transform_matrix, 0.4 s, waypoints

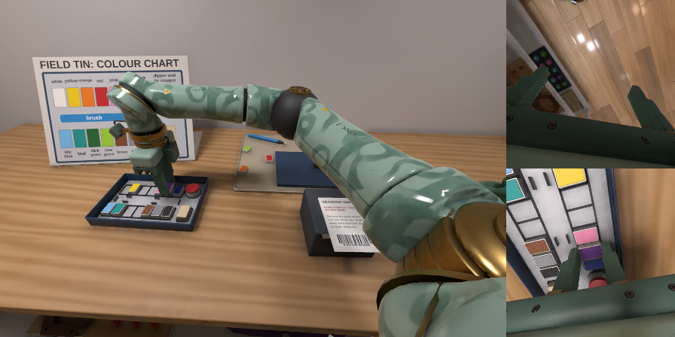R 633 -189 31, 0 -1 -100, 64 -77 1, 29. L 338 308 105, -2 0 -100, 0 100 0, 110. Base. Head -46 37. Camera 222 -63 368, 55 -57 -61, -72 -69 0
right matrix: 0.769 0.640 0.002 0.633 0.640 -0.769 -0.006 -0.189 -0.003 0.006 -1.000 0.031; gripper: 0.029
left matrix: -1.000 -0.002 -0.024 0.338 -0.002 1.000 -0.001 0.308 0.024 -0.001 -1.000 0.105; gripper: 0.110
base: 0.000 0.000 0.000
head: -0.807 0.654

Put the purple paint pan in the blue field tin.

right matrix: 0.769 0.639 0.003 0.632 0.639 -0.769 -0.005 -0.190 -0.001 0.006 -1.000 0.019; gripper: 0.000
left matrix: -1.000 -0.002 -0.023 0.338 -0.002 1.000 -0.001 0.308 0.023 -0.001 -1.000 0.105
